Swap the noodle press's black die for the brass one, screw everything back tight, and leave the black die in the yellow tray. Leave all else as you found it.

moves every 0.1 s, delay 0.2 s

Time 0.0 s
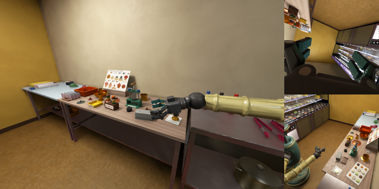C519 R512562367405528513487501401112e664540289

hold
R500498500
R500493500e500493500
R499487500e500486500
R499481500e500481500
R499477500e500479499
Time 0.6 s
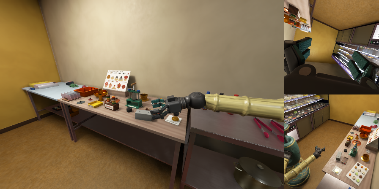C519 R512561367405528513487501401112e664541289

R500475500e499478499
R499478499e500480499
R499482499e500482500
R499482500e500481500
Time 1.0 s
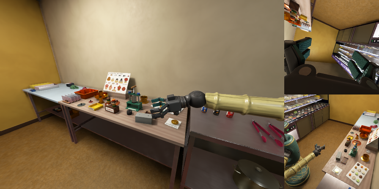C519 R512560367405528513487500401112e664540289

R500482500e500482500
R500482500e500482500
R499481500e500482500
R499482500e500482501
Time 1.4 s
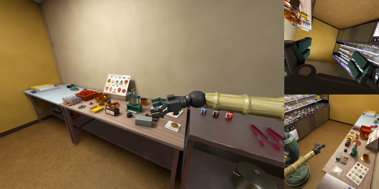C519 R512560367405528513487500401112e664539288

R499481500e500481500
R500482500e500482500
R500483500e500483500
R499483500e500483500
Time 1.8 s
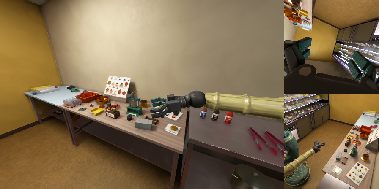C519 R512560367405528513487501401112e664539289

R499483499e500483500
R499484499e501483501
R499488500e501484502
R500494500
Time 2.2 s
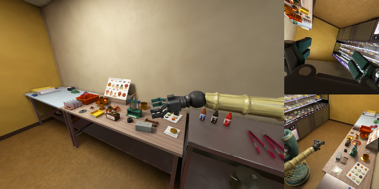C519 R512560367405528513487501401112e664540288

hold
R500499500
R499498500
hold
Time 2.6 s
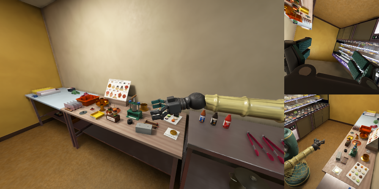C519 R512562367405528513487500401112e664540289

hold
B501500503
B502500510
B504500520
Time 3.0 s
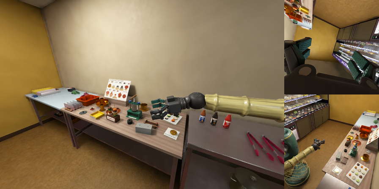C519 R512562367405528513487501401112e664540289

B506500530
R498500501 B508500539
R498500501 B509500547
B511501554
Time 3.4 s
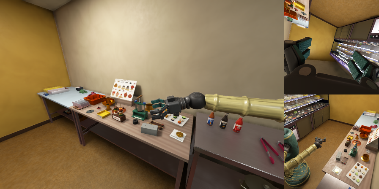C519 R512562367405528513487501401112e665540286

R498500500 B513501561
B514501565
B515501571
R498499499 B515501575
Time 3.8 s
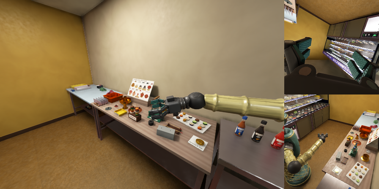C519 R512562367405528513487500401112e664539289

B516501577
B517501579
B516501579
B516501579
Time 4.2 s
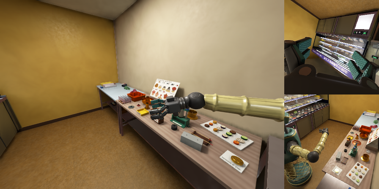C519 R511562367405528513487500401112e666539284

B516501575
B515501573
B514501569
B513501563
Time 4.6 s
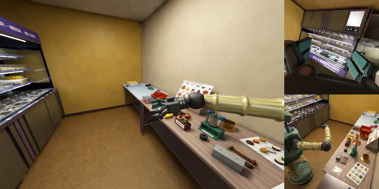C519 R511562367405528513487500401112e666539284

R500499499 B512501556
B510501549
B509501542
R500499499 B507501533
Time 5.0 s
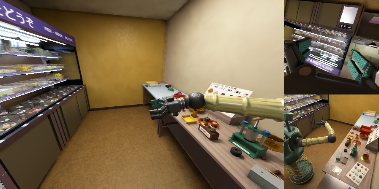C519 R512562367405528513487500401112e666539285

B505501523
R501499498 B503501514
R502499498 B502501505
R501500499 B506501501
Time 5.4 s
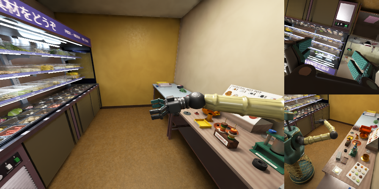C519 R512562367405528513487500401112e664539289

B516501500
B528500498
B537500496
B546500497
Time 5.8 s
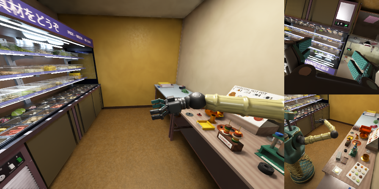C519 R512561367405528513487501401112e665540288

B554500497
B559500498
B563500499
B565500499
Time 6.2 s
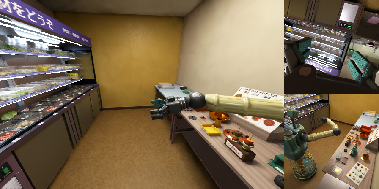C519 R512562367405528513487501401112e665539285

B565500499
B563500499
B559500499
B553500499
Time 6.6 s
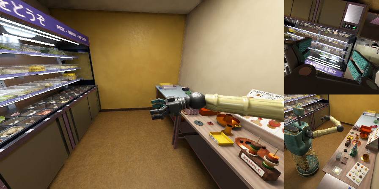C519 R512562367405528513487500401112e665539285

B545500499
B536500500
B525500500
B515500500
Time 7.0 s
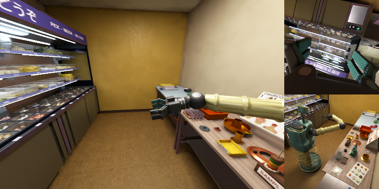C519 R512562367405528513487500401112e664539286

B505500499
B501500495
B502500488
B504500479
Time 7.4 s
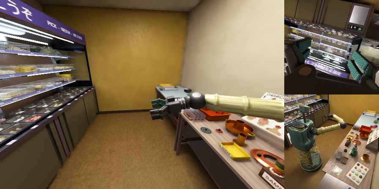C519 R512562367405528513487500401112e664539289

B505499470
R501499499 B506499462
B508499455
R500500500 B509499448
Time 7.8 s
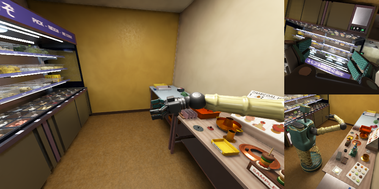C519 R512562367405528513487500401112e663539291

R500501501 B510499441
B512499436
B512499432
B513499427
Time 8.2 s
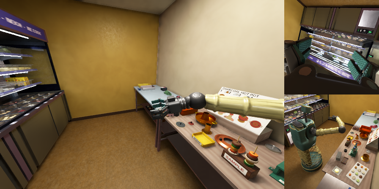C519 R513562367405528513487500401112e663540292

R500499499 B514499424
B514499422
B514498420
B514498419
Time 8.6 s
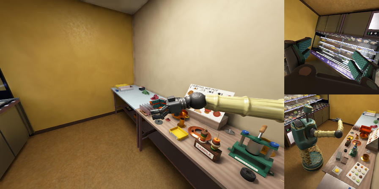C519 R513562367405528513487500401112e662540293

B514498421
B514498422
B514498423
B513499427
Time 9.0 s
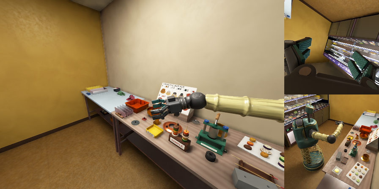C519 R513562367405528513487500401112e662540293

B512499431
B512499434
B511499439
B509499445
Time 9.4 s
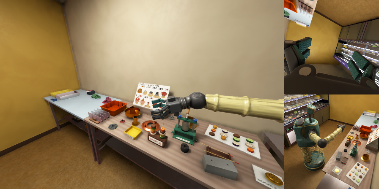C519 R513562367405528513487500401112e663540292

R498500500 B508499452
B507499460
B506499467
B504499476
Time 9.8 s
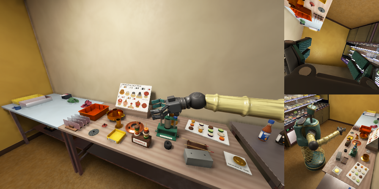C519 R513562367405528513487501401112e663540291

R498500500 B503499483
B501499491
R498500500
hold
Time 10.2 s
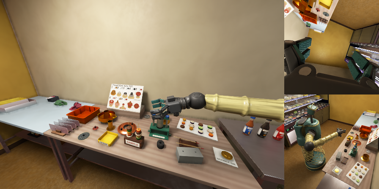C519 R512562367405528513487501401112e664540289

hold
hold
hold
R499500502500500499500 B500500500
R501503511501499493500
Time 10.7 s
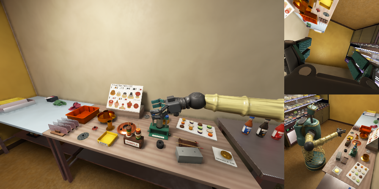C519 R512562367405528513487501401112e664539289

R504505523502498485500
R504506531503498481500
R505508536503498479500
R507509538503497477500e459454517
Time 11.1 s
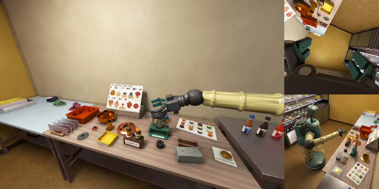C519 R513563374409541512489504401112e656527292

R507508539503496476500e455456519
R507508539503495475500e449457521
R506508538502495475500e445461522
R506508538502495475500e443466523
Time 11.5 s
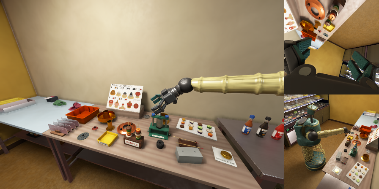C519 R516567389424565509497511401112e643512298

R507508538502494475500e441472525
R507508539501493475500e439478527
R507508539500494476500e439485528
R506508539500494477500e440491529
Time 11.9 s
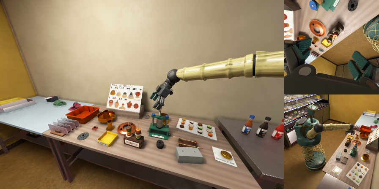C519 R520571406452588506510512401112e619498308

R506507537499494478500e444497528
R505506530499494481500
R503505521499495485500
R502503512500497490500
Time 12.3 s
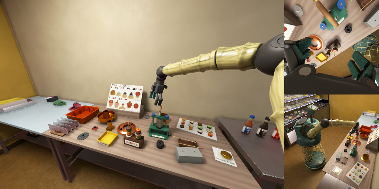C519 R523575425487599501525504403112e590495323

R502501506500499494500
R501500502
hold
hold
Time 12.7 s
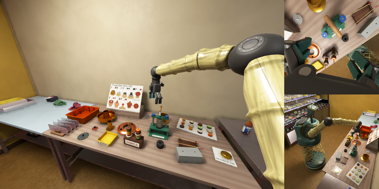C519 R524576430499600499529500404112e583495326

R499500500
hold
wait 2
R497504510500509500460
R495511521501520500460
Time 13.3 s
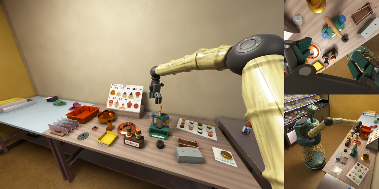C519 R524576430500600500529500404112e582495326

R494523525500525500460e479514517
R495532522500526500460e481517519
R500539515501525500477e485513514
R502539507501522500500e490508510
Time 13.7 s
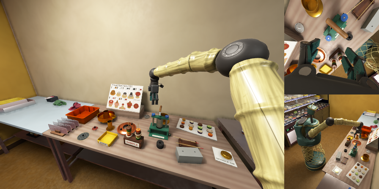C519 R522583438500600499499499400065e573501333

R502532501501514500500e496507507
R501522500e500505504
R501513499
R500506499500500500500
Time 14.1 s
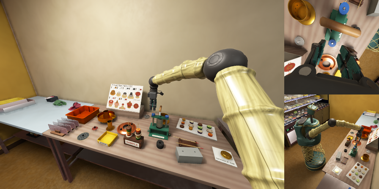C519 R523597442500600500473500404046e570504336

hold
hold
hold
hold
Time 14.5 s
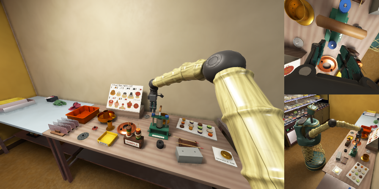C519 R523601441500600500472500404046e570505337

hold
R501508499
R503516498
R503520499
R503520499
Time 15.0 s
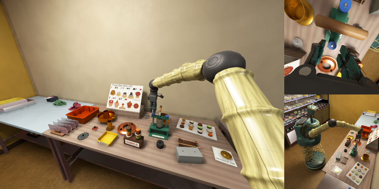C519 R523604441500600500473500404046e571505337

R501517498
R500512499e503505504
R500506500
R500502500
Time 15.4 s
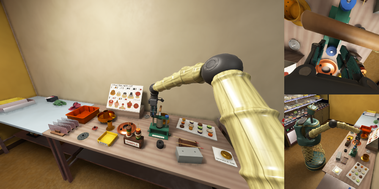C519 R524612441500600500472500404046e571507339

hold
R499499499500500500474
hold
R500500500
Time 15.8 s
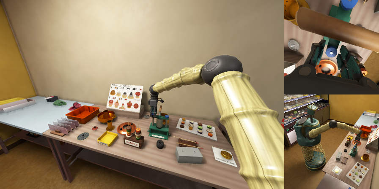C519 R524613441500600500472500404046e572508340

hold
hold
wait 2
R500500500500500500504
hold
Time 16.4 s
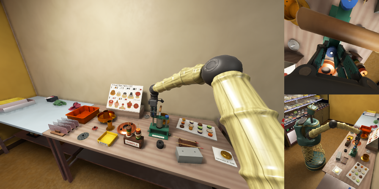C519 R524613441500600500472500404026e571508339

hold
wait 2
R500500500500478500500
R500500500500455499500e520511504
R500500500500448499500
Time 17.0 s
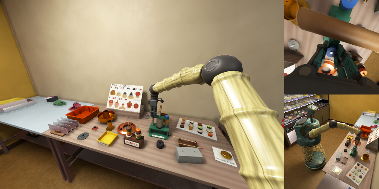C519 R524613441500600500477500403027e573509340

R500500500499448500500e523516506
R500500500499448500500
R500501499499448500500e520516505
R500501499499448500500
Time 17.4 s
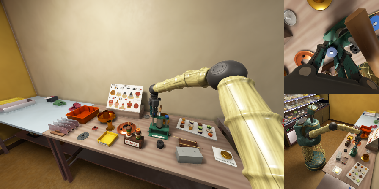C519 R524613441500600500553500415027e583515342

R500501499499448499500e516518506
R500501499499448499500
R500501499498448499500e513517506
R500501499499449499500
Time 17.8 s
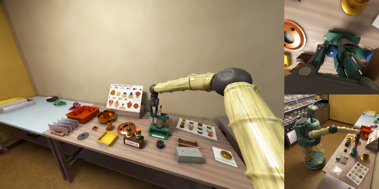C519 R524612441500600501595500469027e589520343

R500501499499448499500e511516505
R501501499499448499500
R501501499499448499500e509515504
R501501499499448499500
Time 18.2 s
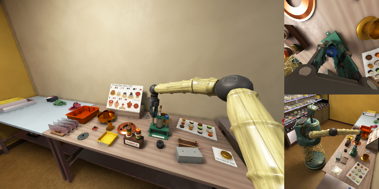C519 R524612441499600500589500546026e594527346

R501501499500448499500e508514504
R501501499500448499500
R501502500499448499500e506514504
R501502500499448499500
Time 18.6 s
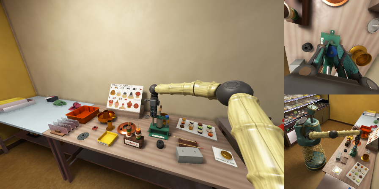C519 R524612441500600500528500596026e598533347

R501502500499448499500e506513503
R501502500499448499500
R501502500499449499500e504512503
R501502500499448499500
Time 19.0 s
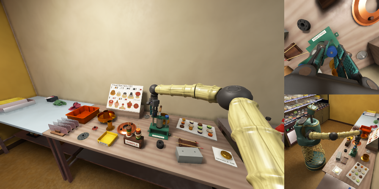C519 R524612441500600500451500587026e601538349

R501502500499448499500e503512503
R501502500499448499500
R501502500499448499500e502510503
R500502500499449498500e502511503
